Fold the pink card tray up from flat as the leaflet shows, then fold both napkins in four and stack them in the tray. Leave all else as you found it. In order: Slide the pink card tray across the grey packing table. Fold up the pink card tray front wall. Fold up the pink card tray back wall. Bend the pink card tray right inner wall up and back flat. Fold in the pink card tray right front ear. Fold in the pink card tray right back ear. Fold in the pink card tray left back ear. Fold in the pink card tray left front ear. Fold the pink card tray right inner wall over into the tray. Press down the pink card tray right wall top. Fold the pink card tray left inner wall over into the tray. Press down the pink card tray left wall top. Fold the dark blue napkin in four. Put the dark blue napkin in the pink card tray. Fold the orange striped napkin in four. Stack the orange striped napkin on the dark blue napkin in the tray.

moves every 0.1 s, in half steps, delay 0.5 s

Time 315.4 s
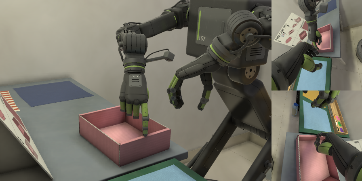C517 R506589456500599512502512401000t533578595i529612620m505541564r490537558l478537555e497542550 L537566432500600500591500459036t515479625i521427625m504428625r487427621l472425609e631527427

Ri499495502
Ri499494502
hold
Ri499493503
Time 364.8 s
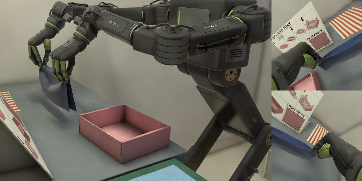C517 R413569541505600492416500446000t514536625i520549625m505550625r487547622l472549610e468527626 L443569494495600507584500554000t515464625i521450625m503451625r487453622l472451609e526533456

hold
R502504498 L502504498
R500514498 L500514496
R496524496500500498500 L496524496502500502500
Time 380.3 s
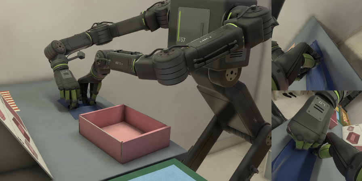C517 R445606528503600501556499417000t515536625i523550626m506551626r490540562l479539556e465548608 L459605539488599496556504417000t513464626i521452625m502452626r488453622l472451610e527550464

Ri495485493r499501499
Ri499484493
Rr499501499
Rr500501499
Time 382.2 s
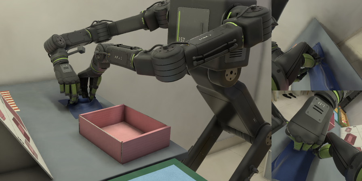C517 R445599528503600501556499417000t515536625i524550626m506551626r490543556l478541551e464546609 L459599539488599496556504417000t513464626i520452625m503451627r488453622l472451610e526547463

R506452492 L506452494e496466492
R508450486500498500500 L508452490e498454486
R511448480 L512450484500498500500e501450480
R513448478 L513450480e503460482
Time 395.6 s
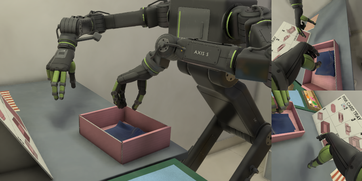C517 R444581499503600501476502403096t515488623i524606624m507606625r490540566l478539559e459535596 L498583472491599496593507463020t515471624i521436625m504435625r488435622l472433609e584537416

R449506549502532502500 L484502512504470500500
R449506549502532502500 L484502510502470500500
R445512548502532500500 L484500512502470500500
R443520548500532498500 L484500512504470500500e459512521
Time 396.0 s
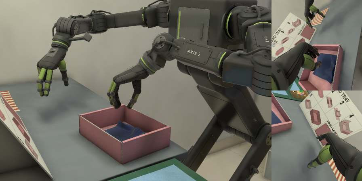C517 R433582510503600502453503412096t515488623i524606624m507606625r490540566l478539559e460535603 L494583474491600497599509486020t515471624i521436625m504435625r488435622l472433609e578541419

R441526548500532498500 L486508510502470500500e463512519
R441526548502530500500 L490518508500470500500e465518523
R441528548502530500500 L494526508500470500500e469526527
R441528546502532498500 L494528508500470502500e471528529
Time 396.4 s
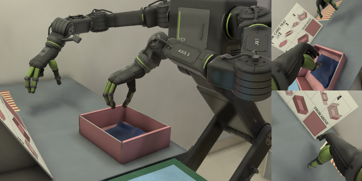C517 R421584521502600503433503425096t515488623i524606624m507606625r490540566l478539559e461534609 L490584477492600497599509509020t515471624i521436625m504435625r488435622l472433609e570545422

R439528546502532498500 L494530508500470502500e471528531
R441526546502530500500 L494530508500470500500e471526531
R455520537502524500500 L496524506500476500500
R469514525502518500500 L498516506500484500500
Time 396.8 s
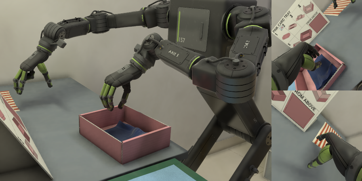C517 R408590531504600502418505443096t515488623i524606624m507606625r490540566l478539559e462536611 L487587479492600497595508531020t515471624i521436625m504435625r488435622l472433609e561548427

R486506512500510500500 L502508502500490500500
hold
R502496500500500502500
L502498500
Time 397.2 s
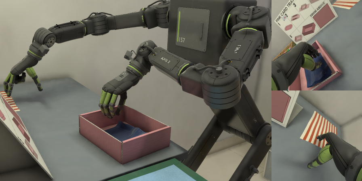C517 R394597541507600502407507463096t515488623i524606624m507606625r490540566l478539559e462537609 L485593481493600496585509552020t515471624i521436625m504435625r488435622l472433609e555554433

hold
hold
R504496498 L502498498
R504496496
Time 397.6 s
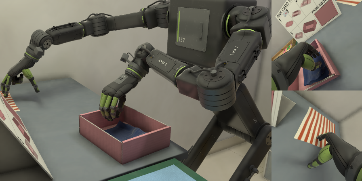C517 R391599543507600502405507469096t515488623i524606624m507606625r490540566l478539559e461538607 L485595481493600495582509557020t515471624i521436625m504435625r488435622l472433609e553557436

hold
L502498498
hold
hold
R504506500 L504508502
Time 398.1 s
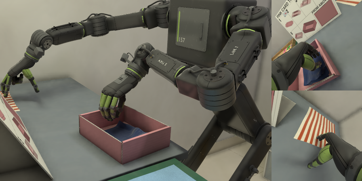C517 R391599543507600502405507469096t515488623i524606624m507606625r490540566l478539559e461538607 L484595481493600495582508557020t515471624i521436625m504435625r488435622l472433609e553557436

R504514502 L506520502
R502520502 L506524504
R502518502 L506522504
R504514502 L506518504
R502510502 L508514504
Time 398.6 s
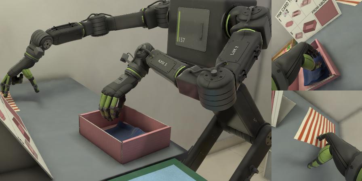C517 R391599543507600502405507469096t515488623i524606624m507606625r490540566l478539559e461538607 L484595481493600495582509557020t515471624i521436625m504435625r488435622l472433609e554557435

R502508500 L508510504
R504506500 L508510504
R512504502 L508510504
R522502505 L508510506
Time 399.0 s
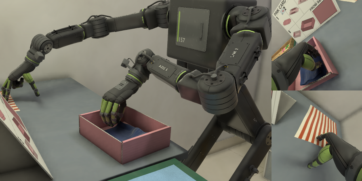C517 R391603543507600502405507469096t515488623i524606624m507606625r490540566l478539559e462540607 L485601482493600495582509557020t515471624i521436625m504435625r488435622l472433609e555559436

R536502511 L504506504
R544502515 L504500502
R548502515m500497501e511490536 L504490500t501502501
R550502515 L502480498
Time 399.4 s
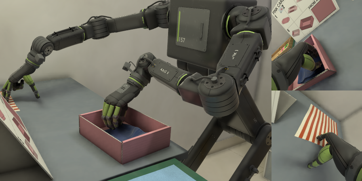C517 R391605543506600502405506469096t515488623i524606624m506607625r490540566l478539559e462541607 L486604483493600495582509557020t515471624i521436625m504435625r488435622l472433609e556561437

R550500515m500496501 L502468498e490482494
R550502515 L502462500
R550502515 L502450500t500499500
R548502515m500497501 L502438500
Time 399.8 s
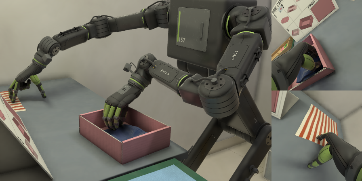C517 R398605546505600501405506469096t515488623i524606624m507609625r490540566l478539559e464541612 L487604483493600495582508557019t514470624i521436625m504435625r488435622l472433609e556562437

R540502511 L502432498
R530502507 L502436500
R518502503m499497501 L502460500
L502486500
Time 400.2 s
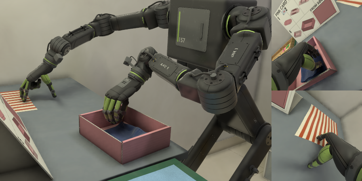C517 R408605549505600501405505469096t515488623i524606624m507607625r490540566l478539559e466539620 L487597483493600495582508557021t515471624i521436625m504435625r488435622l472433609e554559436

R506502502
Rm500496500
Lt500506500i500494500m500494500r500494500l500494500
R516502506 Lt500508500i500492500m500492500r500492500l500492500
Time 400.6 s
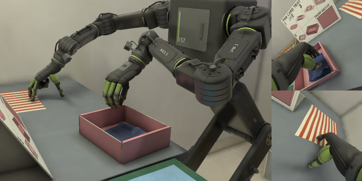C517 R415605551505600501405505469096t515488623i524606624m506607625r490540566l478539559e469539625 L487584483493600495582509557020t515470624i521436625m504435625r488435622l472433609e551554436

R528502507m500498501 Lt500507500
R540502511
R552502512502500498500m500498501
R557502516m500498501 L502498498
R558502514
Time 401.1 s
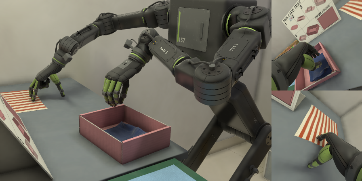C517 R416605551506600501405506469096t515488623i524606624m506605625r490540566l478539559e469538625 L487584483493600495582508557026t515473624i521433625m504432625r488432622l472430609e550553436

R556502514
R558502514
R558502514 L502498500
R557504516
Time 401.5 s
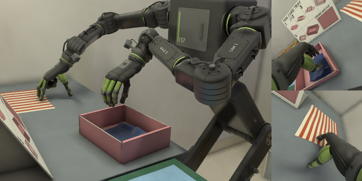C517 R424605553505600501405505469096t515488623i524606624m506606625r490540566l478539559e471538629 L487584483493600495582508557036t515478624i521428625m504427625r488427622l472426609e550553436

R557504516
R558502514
R558502514
R558504512
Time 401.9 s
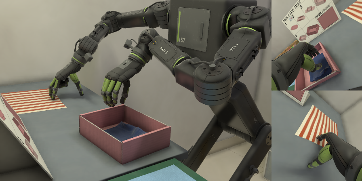C517 R435605556505600501405505469096t515488623i524606624m506606625r490540566l478539559e475536635 L487584483493600495582508557036t515478624i521428625m504427625r488427622l472426609e551553436

R558504506
R560504500e500498498
R560504496502500496500
R558504494m501496501
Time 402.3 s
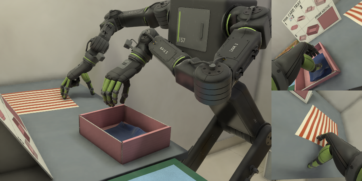C517 R447605559505600501405505469096t515488623i524606624m506607625r490540566l478539559e478535639 L487584483493600495582508557036t515478624i521428625m504427625r488427622l472426609e550553436

R548504495
R538502495
R522494497
R508486502 L500498500500502500500
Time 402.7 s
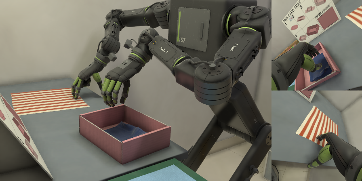C517 R458605560505600501405505469096t515488623i524606624m506607625r490540566l478539559e480534641 L487584483493600495582509557036t515478624i521428625m504427625r488427622l472426609e550553436

R494484502 L488496510500504500500e488490504
R482484503m500502499 L475496521502508498500
R470482505 L459496535506512498500
R460478509m499502499 L447496544508514498500
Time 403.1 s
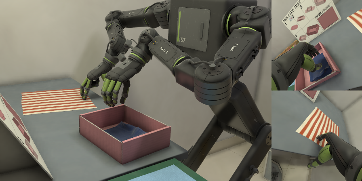C517 R466605559505600501405505469096t515488623i524606624m507606625r490540566l478539559e479536640 L487584483493600495582508557036t515478624i521428625m504427625r488427622l472426609e550553436

R446482514498498502500 L441500548506514498500
R434488518496496502500 L441506548506512498500
R427492522496496502500 L443512546504508500500e461498543
R423492522494494502500 L445518544504504502500e463498545
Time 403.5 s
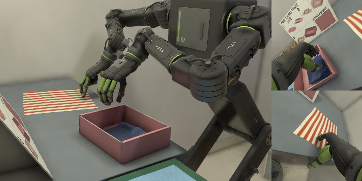C517 R464602560507600502405507469096t515488623i524606624m507605626r490540566l478539559e480534641 L483584486494600497584507553036t515478624i521428625m504427625r488427622l472426609e548552437

R423494522494494502500 L445520542
R423494522494494502500 L445520542502500502500
R425494522494494504500 L447522542504502500500e466494553
R423494522494494504500 L445522544e463476549
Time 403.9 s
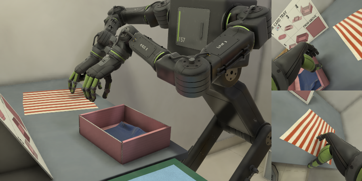C517 R451599563506600500406506468096t515488623i524606624m506606625r490540566l478539559e482530644 L470585497496600502589502545036t515478624i521428625m504427625r488427622l472426609e540552445

R423494522494496502500 L445520542502502502500e461462549
R427494522494496502500 L445520542502502502500e466472557
R440494518496496504500 L445518542504500502500e472488567
R458494511498496504500 L447518542504500502500e478498573
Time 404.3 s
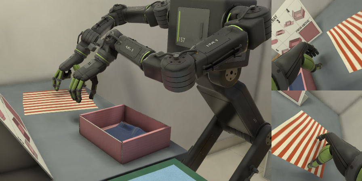C517 R433599568506600497407504463096t515488623i524606624m506606625r490540566l478539559e484528646 L457590507496600504590502544036t515478624i521428625m504427625r488427622l472426609e532552456

R478494505498498502500 L459514533
L473510523502502502500
R504498500 L486504512
hold
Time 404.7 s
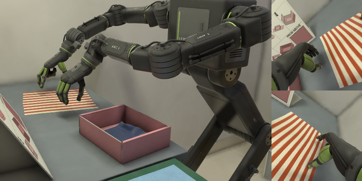C517 R416598572505600493409501459096t515488623i524606624m506606625r490540566l478539559e482529644 L444595516497600506591500542036t515478624i521428625m504427625r488427622l472426609e524546467

hold
hold
hold
hold
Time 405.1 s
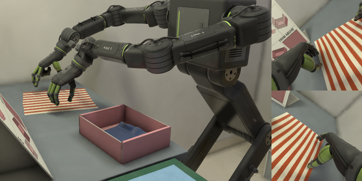C517 R412598573504600492409500458096t515488623i524606624m506606625r490540566l478539559e481529643 L435598523497600508591500542036t515478624i521428625m504427625r488427622l472426609e520546480

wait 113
R504500502t500516501i500490501m500489500 L502500500
R504502504502502500500t500517501i500488501m500487500 L500502500500502500500
R506504504502504502500t500515500i500487500m500487500 L498504502498504500500
R506504504t500513500i500489500m500488500 L498504502
R506504506500504500500t500515500i500488500m500488500 L500504502500504500500
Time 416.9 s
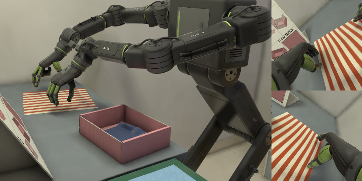C517 R412598573504600492409500458096t515488623i524606624m506606625r490540566l478539559e481529643 L435598523496600508591500542036t515478624i521428625m504427625r488427622l472426609e520546481

R506504504t500514500i500488500m500488500 L500504500500504500500
R506504504502502502500t500505500i500488500m500488500 L500504498
R506504504502504502500t500502500i500495500m500495500 L500504500500502500500
R506504504t500501500i500495500m500495500 L500504502500504500500
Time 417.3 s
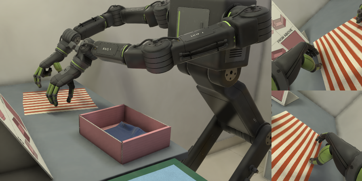C517 R412599574503600493408500460071t515506624i524591625m506592625r490540566l478539559e481529643 L434599523497600507592500540036t515478624i521428625m504427625r488427622l472426609e520546481

R504502506500502500500t500502500i500497500 L500504502498504500500
R504502506502504500500t500505499i500496499m500497499r500500499 L500504502498504502500
R504504506502504502500t500501500i500499500m500499500r500499500 L500504502
R506504504t501508499i500496499m500496499r500500499l501500499 L500504500500502500500
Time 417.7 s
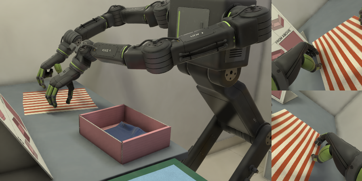C517 R413601575502600493408499462042t515519624i524576625m506576625r490540566l478539559e482529644 L434601523497600507592500538036t515478624i521428625m504427625r488427622l472426609e520546482

R506504504500502500500t500498501i500501501m500501501r500500501l501500500 L498502500500504500500
R506504504502504500500t500498501m500501501 L500502502
R506504504 L502504500
R504504502500502502500 L502506500
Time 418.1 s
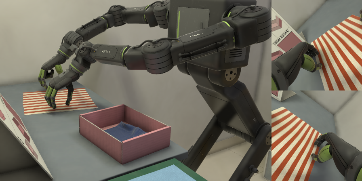C517 R413602577502600494407500464035t515522624i524572625m506573625r490540566l478539559e482529644 L433602524497600506594501535036t515478624i521428625m504427625r488427622l472426609e520547483

R502506500 L502504500
R502506498 L504504500
R502506498 L504506498
R502506500 L502506498
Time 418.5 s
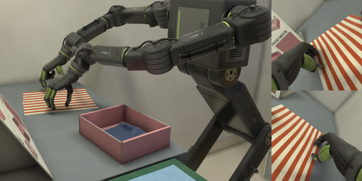C517 R414603578501600495406499466035t515522625i524573626m506573625r490540566l479539559e483529644 L433604524497600506594501534036t515478624i521428625m504427625r488427622l472426609e520547484

R504504500 L502504498
R504504500 L504504498
Rm501500500
hold
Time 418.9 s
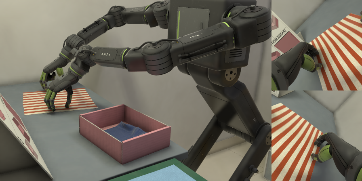C517 R414605578501600494406499467036t515522625i524573626m506573626r490540566l479539559e482530644 L433605524497600506594501534036t515478624i521428625m504427625r488427622l472426609e520548485

Rt500499500
Rt500505500i500493500m500495500 Lt500494500i500505500m500504501r500505500l500505500
hold
Rt500505500i500493500m500495500 Li500505500m500504500r500505500l500505500
R502502500t500505500i500493500m500495500 Lt500495500i500505500m500505500r500505500l500505500
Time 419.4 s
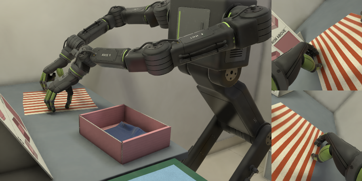C517 R414606578500600494406499467036t515522625i524573626m507572625r490540566l479539559e482530644 L433606524497600506594501534036t515478624i521428625m504428625r488427622l472426609e521549485

Rt500505500i500493500m500495500 Li500505500r500505500l500505500
Rt500505500i500493499m500495500 Lt500496500i500505500m500504500r500505500l500505500
Rt499505500i500493499m500495500 Lt500496500i500505500m500504500r500505500l500505500
Rt499505500i500494500m500495500 Lt500496500i500505500m500504501r500505500l500505500
Rt499505500i500495500m500495500 Lt500495500i500506500m500504501r500505500l500505500
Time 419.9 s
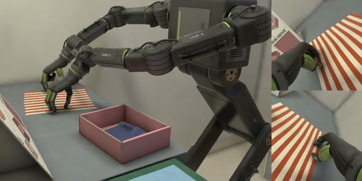C517 R414606578501600494406499467026t515526625i524566626m507568625r490540566l479539559e482530644 L432606524497600506594501534026t515474624i521433625m504432625r488432622l472430609e521549485

Rt500506500i500494500m500495500 Lt500495500i500506500m500504501r500505500l500505500
Rt500506500i500494499m500495500 Lt500495500i500506500m500504500r500505500l500505500
Rt500506500i500494499m500495500 Lt500495500i500506500m500504501r500505500l500505500
Rt500508499m500495500 Lt500495500i500506499m500504500r500505500l500506500
